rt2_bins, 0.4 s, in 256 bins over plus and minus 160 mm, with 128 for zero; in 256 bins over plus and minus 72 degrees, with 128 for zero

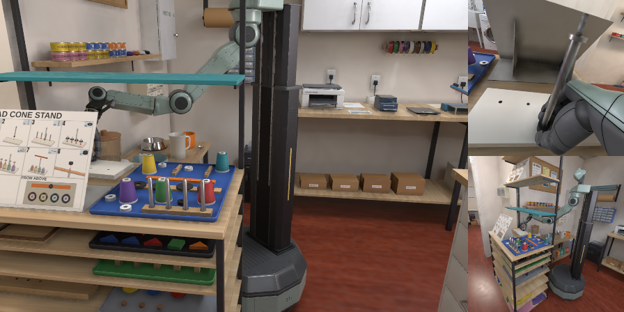R 756 -93 904, -12 35 -93, 95 32 0, 21, tips 20 36 149, 31 74 150, 8 77 150, -13 48 80. Base. Camera 1096 1293 1327, -57 -76 -31, -80 60 0

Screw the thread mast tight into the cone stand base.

0 127 129 128 128 128 81 251 129 142 124 127 121 126 127 122 125 128 128 124 128 128 128
